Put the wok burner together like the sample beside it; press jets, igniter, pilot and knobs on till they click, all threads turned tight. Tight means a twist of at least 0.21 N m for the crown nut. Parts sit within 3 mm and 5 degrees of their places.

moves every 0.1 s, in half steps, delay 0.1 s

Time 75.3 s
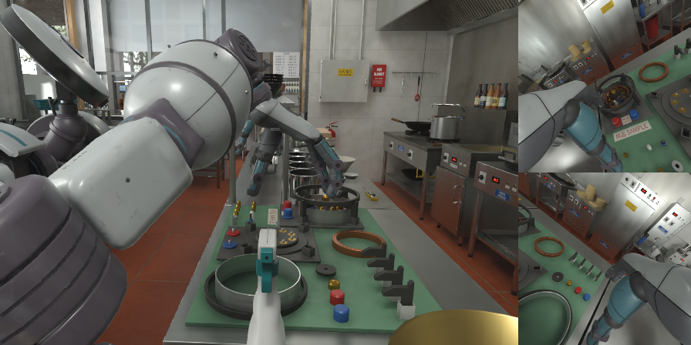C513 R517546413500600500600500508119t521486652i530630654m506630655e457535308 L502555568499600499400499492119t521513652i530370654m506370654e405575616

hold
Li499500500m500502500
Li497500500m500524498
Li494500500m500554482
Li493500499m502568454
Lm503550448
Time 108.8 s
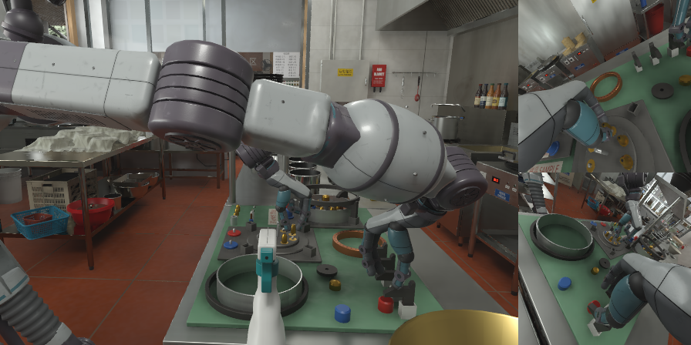C513 R568594421504600497456505590044t522526653i530591655m506591655e485506365 L526598497499600500402499478002t522458653i524427654m509444579e449501585

hold
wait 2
Rt496492502
L511512500
L511512500t502487496i502511497
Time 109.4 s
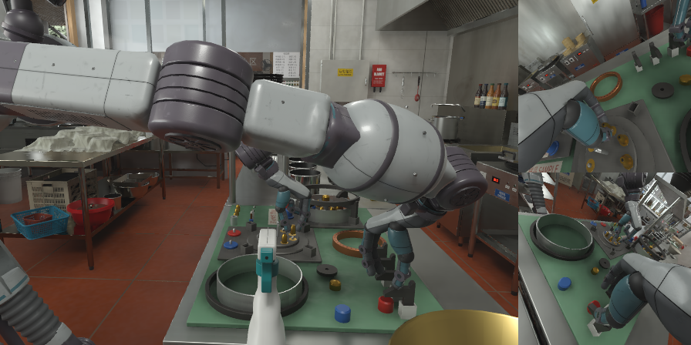C513 R568594421504600497456504590045t522526653i530591655m506591655e485506365 L526598497500600499402500478002t522458653i524427654m509444579e449501586

hold
hold
L510516498504500498500t502485495i502514495
L512524497505500496500t503477492i503522491
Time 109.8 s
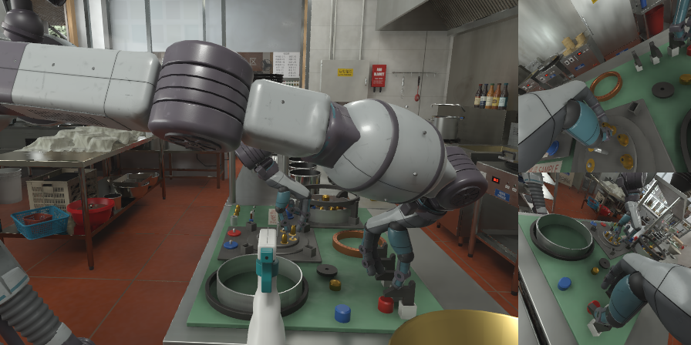C513 R568594421504600497456505590044t522526653i530591655m506591655e485506365 L526599497500600499402500478001t522457653i525427655m509444579e448501586

L511528495t503476491i503524490
L512528497
L510534498
Rt496491502 L511540500i504523491
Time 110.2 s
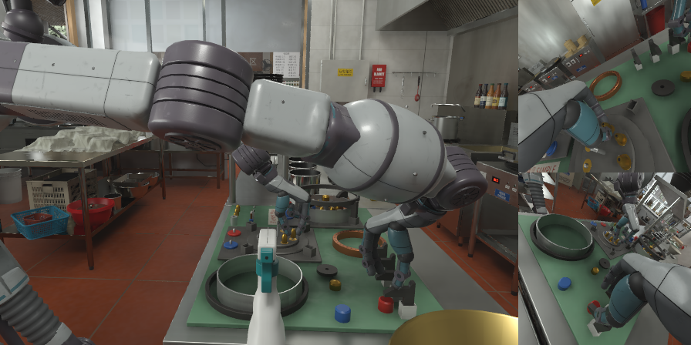C513 R568594421504600497456505590044t522526653i530591655m506591655e485506365 L526602497502600501402503478001t522457653i524427654m509444579e449504585

L512542502e504514494
Rt497491501 L512550502e505514491
L512550502
hold
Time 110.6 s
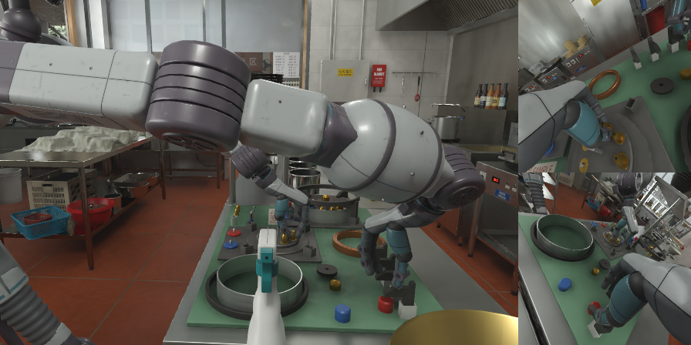C513 R567594421504600497456504590046t520525654i530591655m506591655e484506365 L526604497503600501402503478001t521457652i524428654m509444579e450505584

Rt499493501 L510534502
L510522502
Rt499494502 L512514502
L512510502
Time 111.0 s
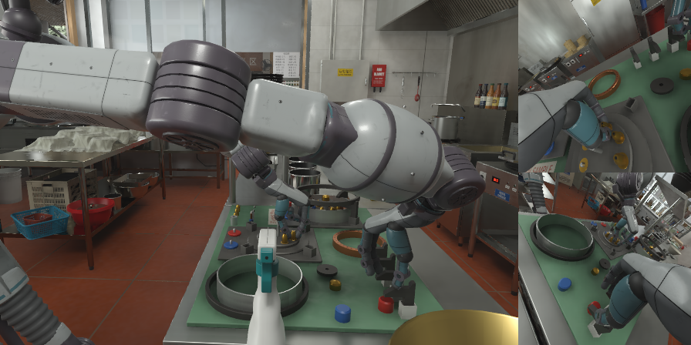C513 R567594421504600497456505590046t521525653i530591655m506591655e484506365 L526604497503600501402503478000t521457652i524428654m509444579e449505584

hold
L511510500
Rt498492501
hold
Lt502482494i503518493
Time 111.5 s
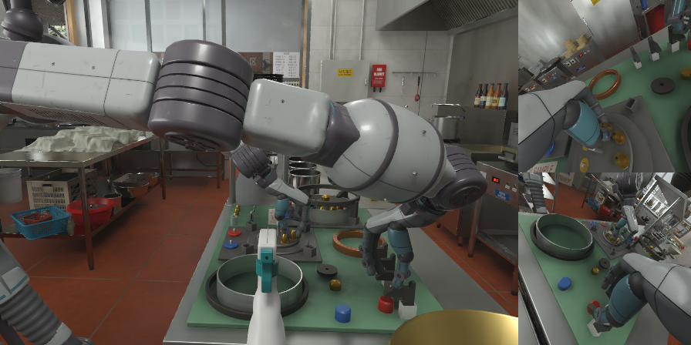C513 R568594421504600497456505590045t522526653i530591655m506591655e484506365 L526603497503600501402503478001t521457652i524428654m509444579e449505585

L511512500t501494498i501506498
L511510500t500501500i500499500
L511492500
L510470498i500499500e498474505
Rt497493502 L510452498t500501500e498464505
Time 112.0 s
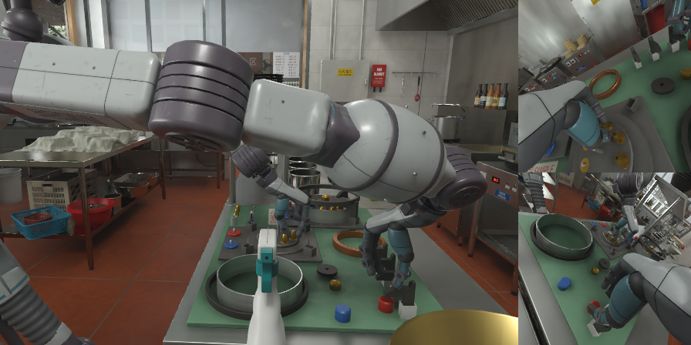C513 R568594421504600497456505590045t522525653i530591655m506591655e485506365 L526602497502600501402503478004t521459652i524426655m509444579e449504585

L508450503501498502500t500503500i499496500m500500502e493466509
L496456528501494502500t500508500i499492500m500504505e475472528
Rt496493501 L480464556501488502500t501508501i499491500m500500507e457478542
L465484582499482503500m500500505e436488559
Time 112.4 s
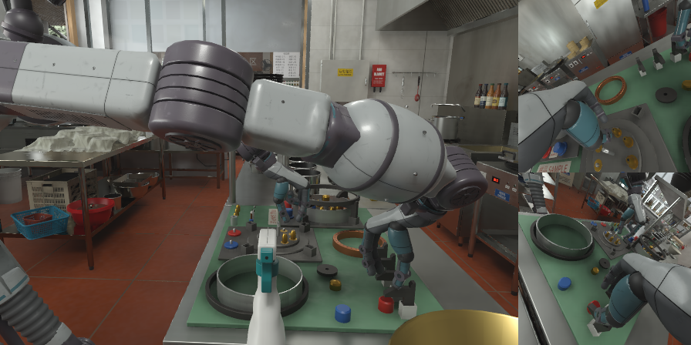C513 R568594421504600497456505590044t522526653i530591655m506591655e485506365 L525590500503600502403503476007t521462652i523423654m509445581e446497588

L457498600501478502500m499497506e425494564
L451510607501474502500t500501500m499500507e419502562
L453508606501470502500e418502558
L451510607501466502500m500501504e416506554
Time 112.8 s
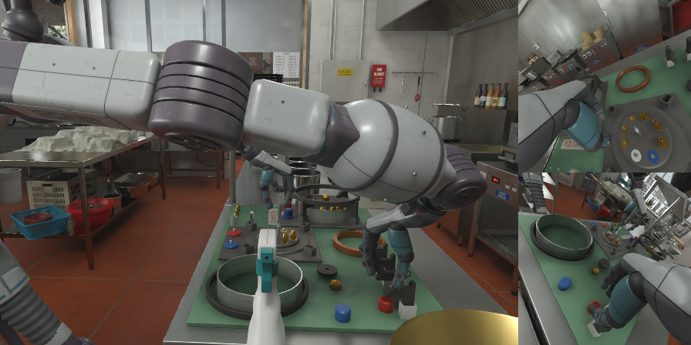C513 R568594421504600497456505590045t522525653i530591655m506591655e485506365 L514587520503600502408503462017t522468653i523416655m508445589e431495601

L451510607501466502500e418504547
L451510607501466502500e414506544
Rt497494502 L453508606501466502500e413502540
L453510606503466501500e415502535
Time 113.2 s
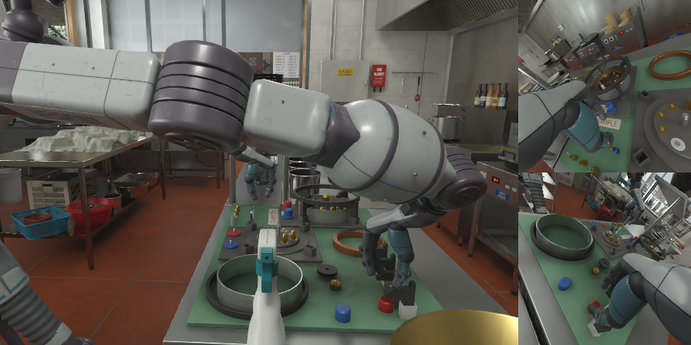C513 R568594421504600497456505590045t521526653i530591655m506591655e485506365 L502586543503600502420504440016t522467653i523416655m508446592e412496612

L453510606503468501500e410504533
L453514606502472504500e406504530
L456522603502474504500
L465548584501476502500
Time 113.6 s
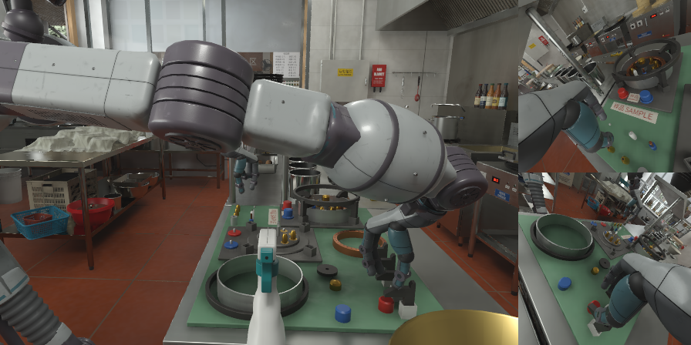C513 R568594420504600497456505590044t521526653i530591655m506591655e485506365 L489587566503600503436504424016t522467653i523416655m508446592e392497620

L477574559503482501500
L493578531
L506564510501496502500
L511538500
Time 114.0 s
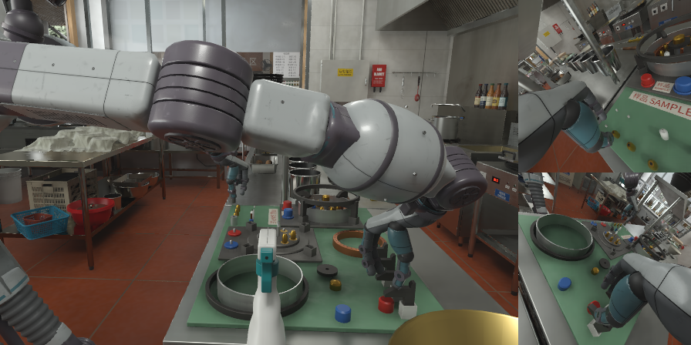C513 R568594421504600497456505590045t521526653i530591655m506591655e485506365 L481599580503600504446504416016t522467653i523416655m508446592e384501621

L512518497501500502500
Rt497493501
hold
L510506498
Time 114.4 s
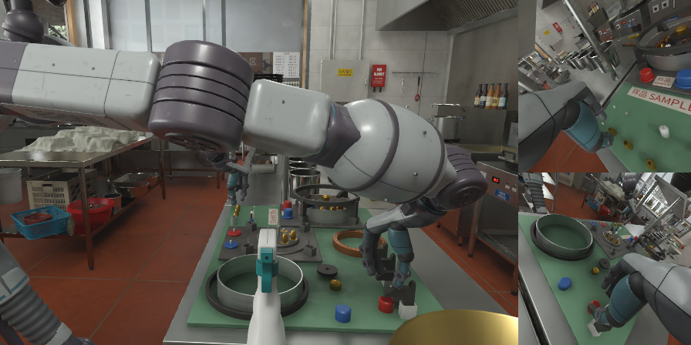C513 R568594421504600497456505590045t522526653i530591655m506591655e485506365 L481603580502600504447504416016t522467653i523416655m508446592e385502621

hold
L510504498
L510502498
hold
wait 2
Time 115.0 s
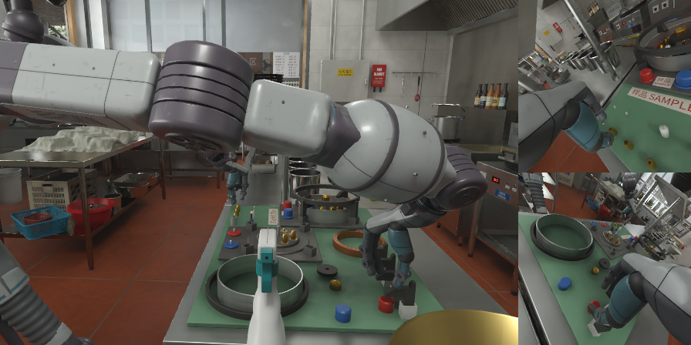C513 R568594421504600497456505590045t521526653i530591655m506591655e485506365 L481602580503600504446504416016t522467653i523416655m508446592e385502621

L512524497t500498500i500502500
L512542497t500496500i500504500e522500495
L512544497e522500495
L510532498t499496500i500504500e512504497
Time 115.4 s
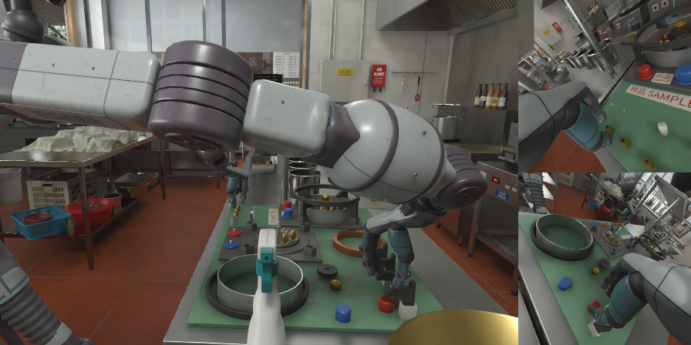C513 R568594421504600497456505590045t521526653i530591655m506591655e485506365 L481607579502600504446504416012t522465653i523418655m508446592e387502621

L508522499t499497500i500504500e506506498
Lt500497500i501504500e502502499
Lt500496500i500504500
Li500504500
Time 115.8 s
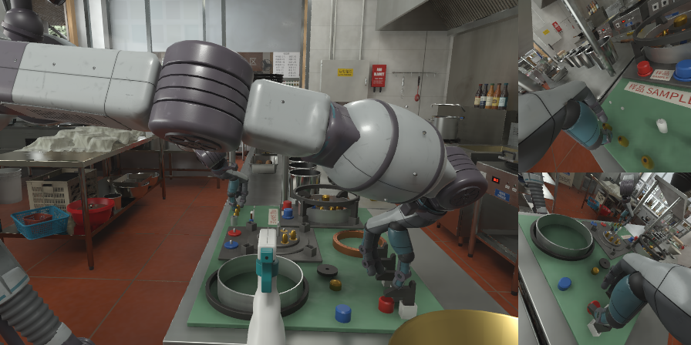C513 R568594421504600497456505590045t521526653i530591655m506591655e485506365 L482609579503600504447504416006t521461653i524423655m508446592e389502620

Lt500496500i500504500
Lt500501500i500504500
Lt500498499i500502499
Lt501493498i501506498m500500498
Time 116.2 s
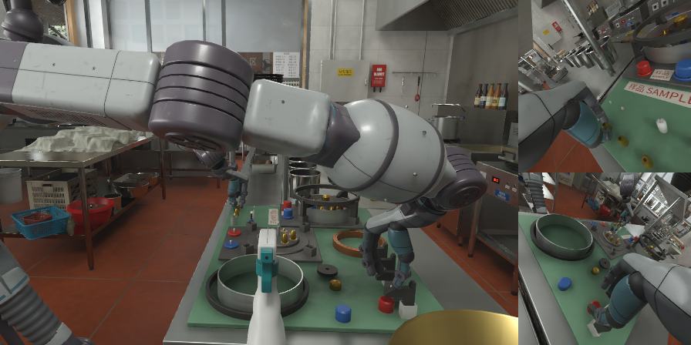C513 R568594421504600497456505590045t521526653i530591655m506591655e485506365 L481609579503600504447504416004t521460653i524426655m508446592e389502620

Rt498494502 Lt502487496i502510496m500501496
L510504498t502487496i502511496
L510498498t501488497m500500496
Rt498494502 L510480498m500500496
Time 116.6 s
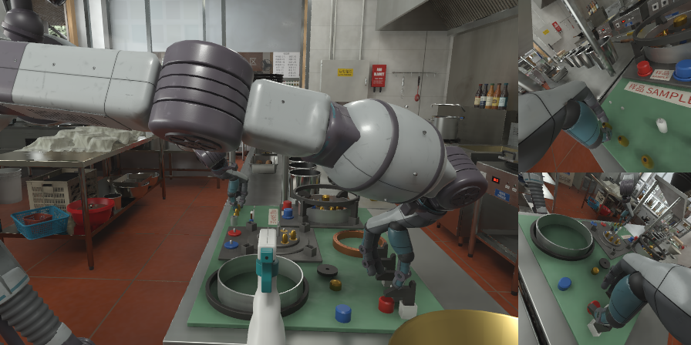C513 R568594421504600497456505590045t521526653i530591655m506591655e485506365 L481609579502600504446504416001t521458652i524427654m509447589e389502620

L513460495m500500496
L526444474m500500496
L542444450499500503500
L559462423t502489497m500500496
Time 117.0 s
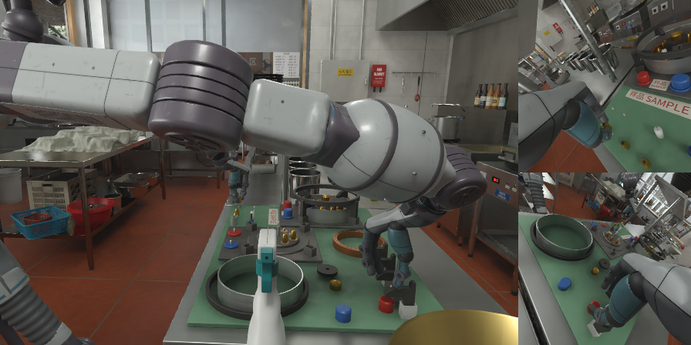C513 R568594421504600497456505590045t521525654i530591655m506591655e485506365 L483599576503600503447504416001t521458653i524427654m509446584e387501621

L570482404500500504500e610490467
L577498394m500499497e628496453
L577502394499500503500e623498447
Rt498494501 L575506393e618500440
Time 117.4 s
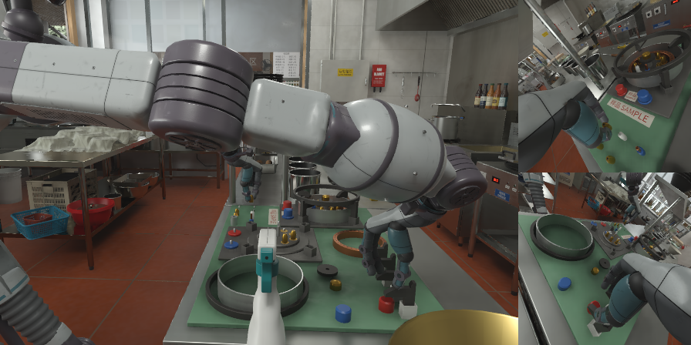C513 R568594421504600497456505590045t522526654i530591655m506591655e485506365 L496594556502600503446503416001t521458653i524427654m509446580e408499614

L576504395499500503500t503489497m500499498e610504437
L576506395497500503500e605508430
L576506395e599508426
L577504394e593508422
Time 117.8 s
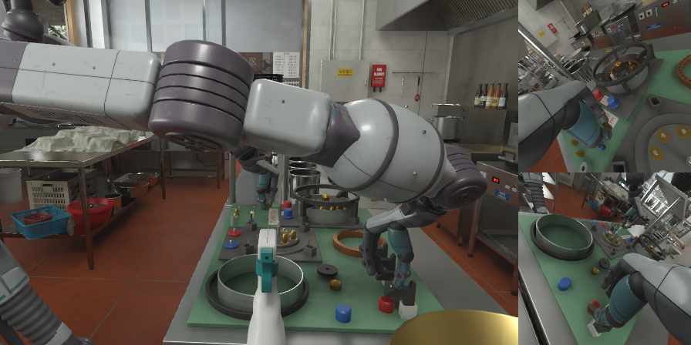C513 R568594421504600497456505590045t522526653i530591655m506591655e485506365 L509593534500600501447501415002t521458653i524427654m509444579e432500601

L576506395499500503500e587510418
L573510398e580510417
L564518409e568514424
L547530437e544518445
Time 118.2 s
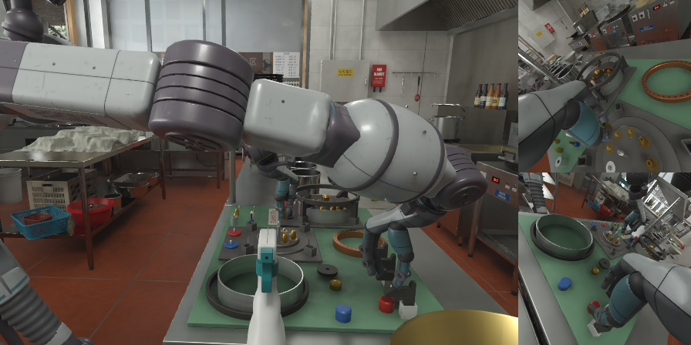C513 R568594421504600497456505590045t521526653i530591655m506591655e485506365 L523593512499600501447500415002t521458653i524427654m509444578e451502583

L528542469e521520472
L517534493
Rt498493501 L511520500498500501500
Rt498493501
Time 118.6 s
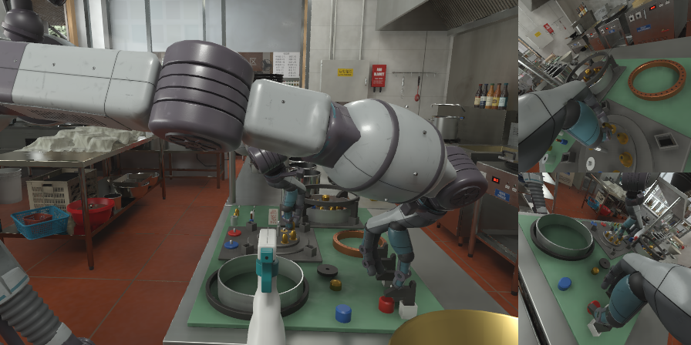C513 R568594421504600497456505590045t521526653i530591655m506591655e485506365 L526599506499600501447500415002t521458653i524427654m509444578e457505575

hold
L510510498
hold
L511512500
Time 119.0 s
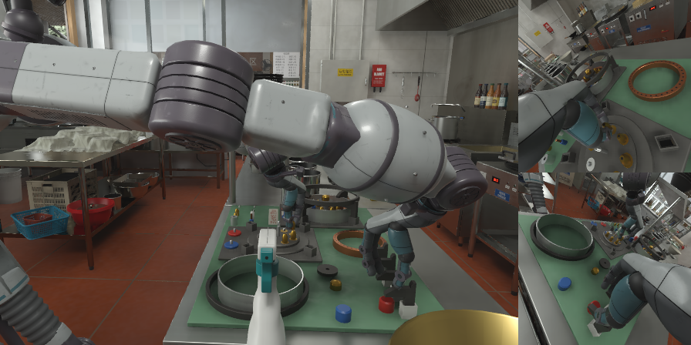C513 R568594421504600497456505590045t521525653i530591655m506591655e485506365 L526598506500600500447500415002t521458653i524427654m509444578e457505575

Rt498494502 L511514500
hold
L512510497
hold
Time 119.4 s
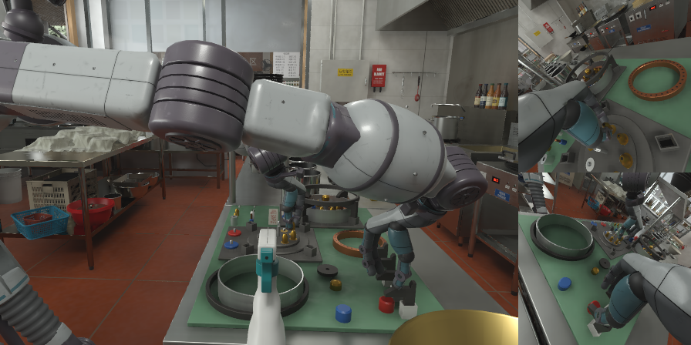C513 R568594421504600497456505590045t521526653i530591655m506591655e485506365 L526599506500600500447500415002t521458653i524427654m509444578e457506575

Rt498495502
L511512500t503482494i502516495m500500501
Rt498494501 L511516500504500498500t504476491i503521492
L511522500506500498500i504522491
L512524497t504476491i504523491
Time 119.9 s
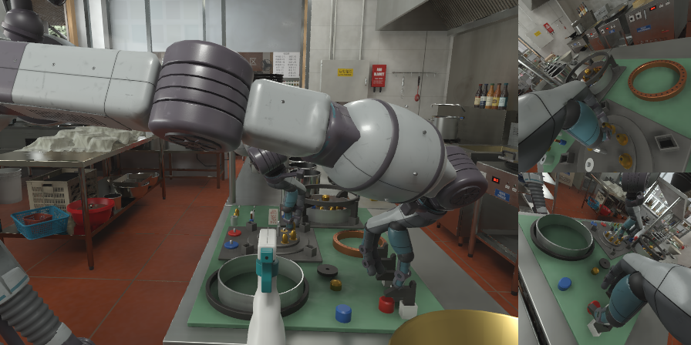C513 R568594421504600497456505590045t521526653i530591655m506591655e485506365 L527599506501600501447501415001t521457653i524427654m509444579e457506575

L511528500
L511534500m500500499
L511540500e503512492
Rt499495502 L509546501
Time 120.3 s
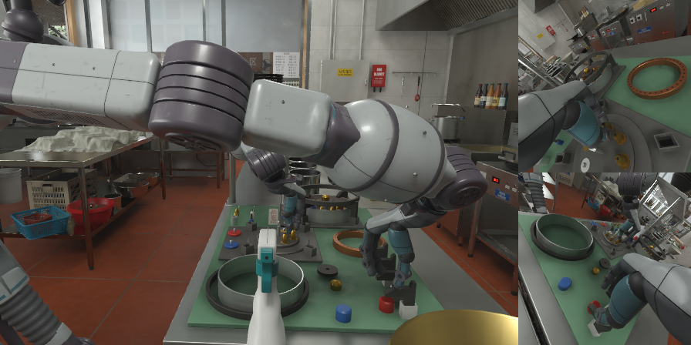C513 R568594421504600497456505590045t521526653i530591655m506591655e485506365 L527602506502600502447503415000t521457652i524427654m509444579e458508574

L509550501t503477492i504523491
Rt501496502
L510538502
Rt502496502 L510526502
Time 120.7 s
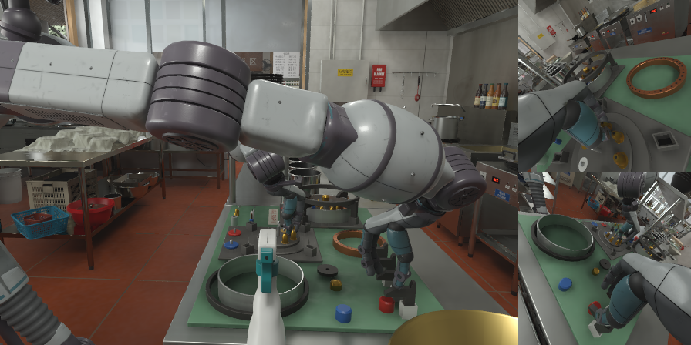C513 R567594420504600497456504590046t519525653i530591655m506591655e484506365 L527604506503600502447503415000t520456652i524427654m509444578e458509573

L510516502
Rt502496502 L512510502
L511508500
L511508500
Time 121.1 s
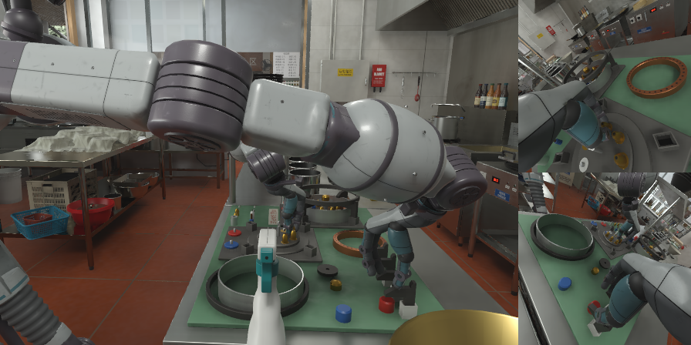C513 R568594420504600497456505590044t521526653i530591655m506591655e484506365 L527603506502600502447503415001t520457652i524428654m509444578e458509573

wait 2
Rt501495501 Lt502487496i502513496
Lt500499500i500501500
Rt501494501 L508492499t500501500i500499500
L507470501e499474507
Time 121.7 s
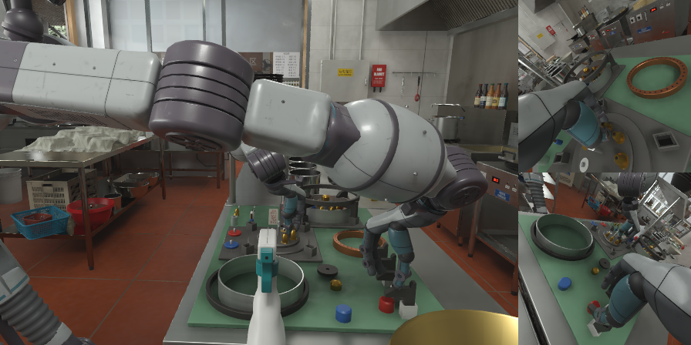C513 R568594421504600497456505590045t522526653i530591655m506591655e485506365 L527603506502600502447503415002t520458653i524427655m509444578e458509573

Rt500495502 L502458510t500500499i500500499e492466516
L491462525t500503500i499497500m500500502
L469480552t501507500i499493500m500501506
L452496576t501509501i499491501m500501505e437486574
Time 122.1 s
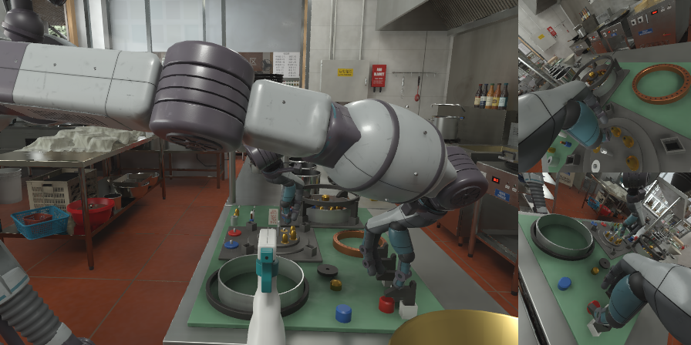C513 R568594421504600497456505590045t522526653i530591655m506591655e485506365 L525594509502600503447503415003t520459652i524426654m509444578e455503578

L442506591501500502500m500501509e423486582
L441506594m500500506e416488580
L439508593i500498500m500499505e410490576
Rt499495501 L439510593m500500503e404494572
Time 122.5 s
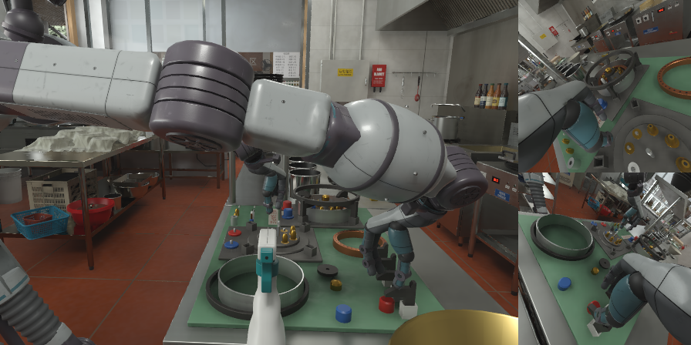C513 R568594421504600497456505590045t522525653i530591655m506591655e485506365 L511592527502600503447503415015t521467653i523417655m509446588e440500594

L441508594501500502500m500500503e398496568
L440508594m500500503e391498565
L439510593e385498561
L440512590503500501500m500500502e385500552
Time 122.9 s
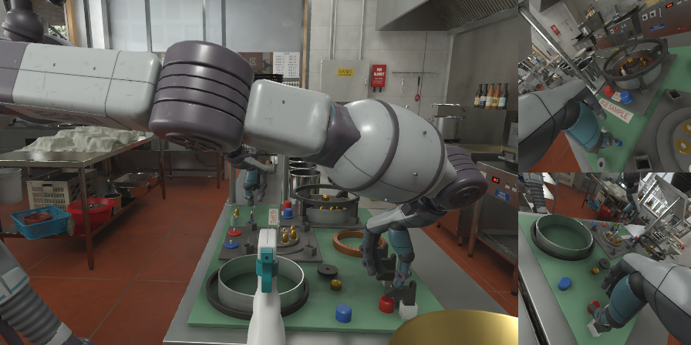C513 R568594421504600497456505590045t521525653i530591655m506591655e485506365 L496592548502600503447504416016t521468653i523416655m509446591e418499609

L446528583e394506542
L457540570e415510529
Rt500496502 L479552543e456510514
L498552516
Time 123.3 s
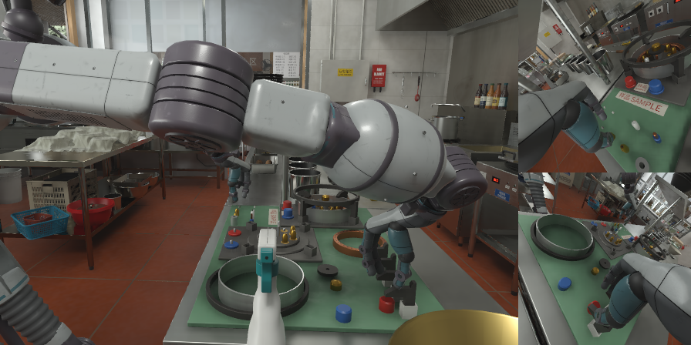C513 R568594421504600497456505590045t521525653i530591655m506591655e485506365 L483596566503600504446504416016t521468653i523416655m509446593e396500619

L509536501
L512516497
hold
hold
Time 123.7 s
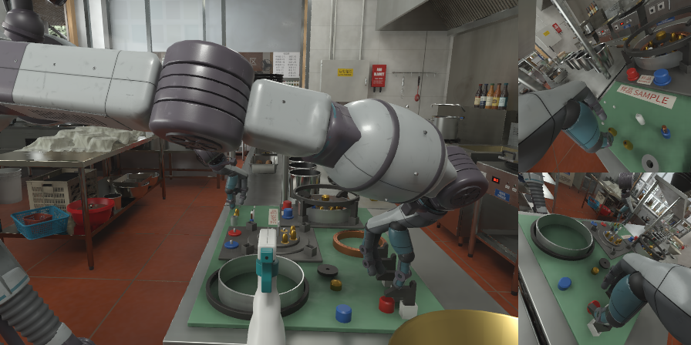C513 R568594421504600497456505590044t522526653i530591655m506591655e485506365 L481603568502600504446504416016t521468653i523416655m509446593e395501619

hold
Rt500495501
L510504498
hold
L510504498
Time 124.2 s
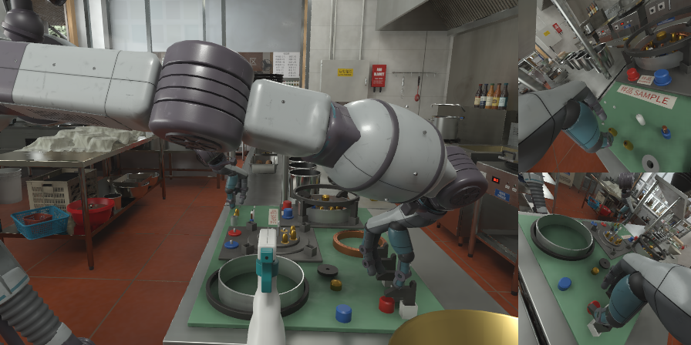C513 R568594421504600497456505590045t521526653i530591655m506591655e485506365 L481602568502600504447504416016t521468653i523416655m509446593e395501619

hold
hold
hold
L510526498t501497500i500504500
L510544498t501495500i500505500
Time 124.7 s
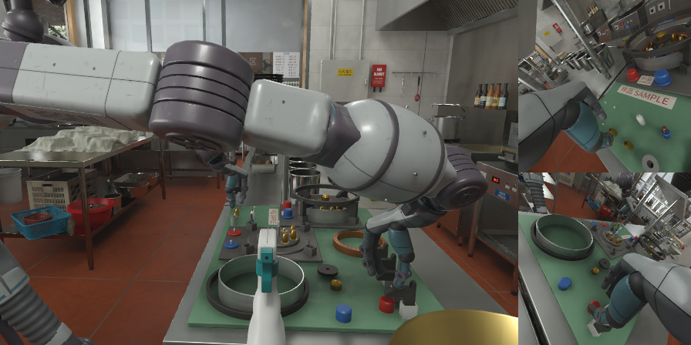C513 R568594421504600497456505590045t521526653i530591655m506591655e485506365 L481602568502600504447504416016t521468653i523416655m509446593e395501619

L510546498i500505500
L513534499t500496500i500505500
L510520498t500497500i501505500
Lt500497500i501505500
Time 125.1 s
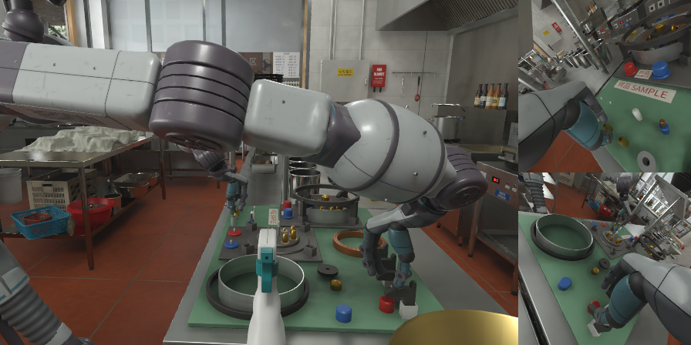C513 R568594421504600497456505590045t522526653i530591655m506591655e485506365 L481609568502600504447504416009t522463653i523421655m509446593e397504618

Rt500496502 Lt500496500i501505500
Lt500496500i501505500
Lt500501500i500501500
Lt500496499i500505498m500500499
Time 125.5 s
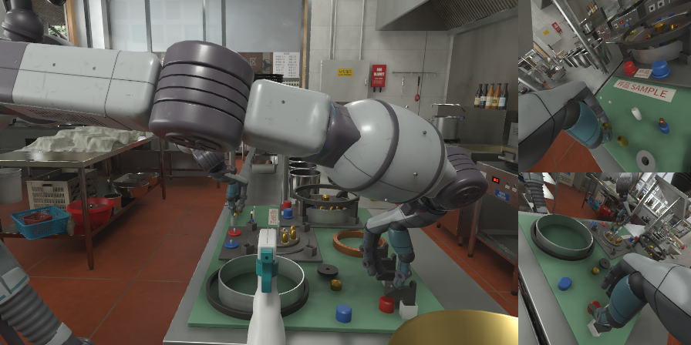C513 R568594421504600497456505590045t521526653i530591655m506591655e485506365 L481609568502600504447505416004t522460653i524426655m509446593e397504618

L510508498499498503500t501491497i501509496m500501496
Lt502487496i502512496
Lm500500496
R500564496 Lm500500496
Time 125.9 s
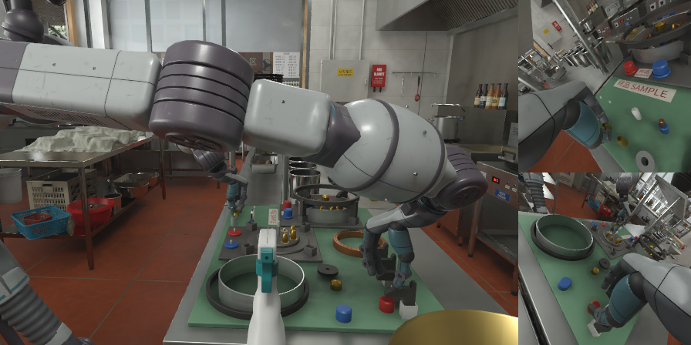C513 R568594421504600497456505590045t521526653i530591655m506591655e485506365 L481610567502600503447504415002t521459653i524428654m509446590e398504618

R500546496 Lt501489497m500500496
R498524496 Lm500500496
R498500496 Lm500500496
R499476498
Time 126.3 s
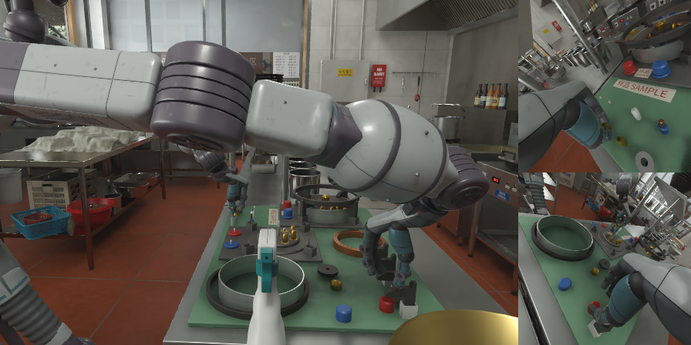C513 R568593421503600497455503589045t521526654i530591655m506591655e484506364 L482610567502600503447504415001t521459653i525428655m509446585e397504618

R498458501t500498500 L503504501t504489497m500500496
R497456503t500502499
R496478502t500503499e503484503
R500498500t500503499 Lt504488497m500499498
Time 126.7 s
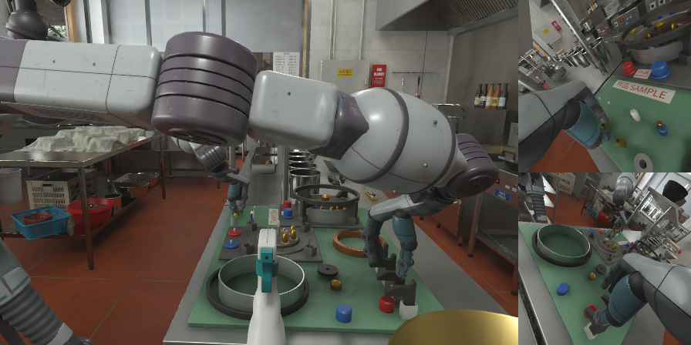C513 R568585420500600501455500589048t521522654i530591655m506591655e484502362 L482609567501600503447504415001t520459653i525428655m509446581e397504618

hold
hold
hold
hold
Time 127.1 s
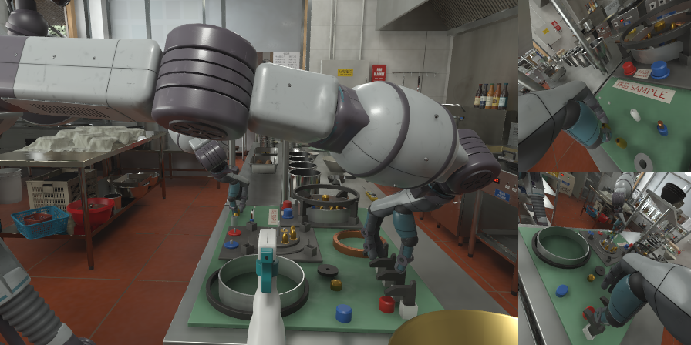C513 R568584420500600501454499589045t521525654i530591655m506591655e484501363 L482610567501600503447504415002t520459653i525429655m509445579e397504618

R500508500
R500512500
hold
hold
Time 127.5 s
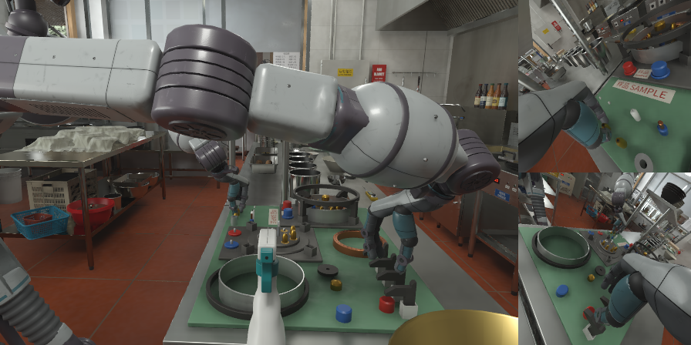C513 R568585420500600501454499589045t521525654i530591655m506591655e484501363 L482610567501600503447504415002t520459653i525429655m509445579e397504618

Lt505488497m500499499
hold
hold
L502502499
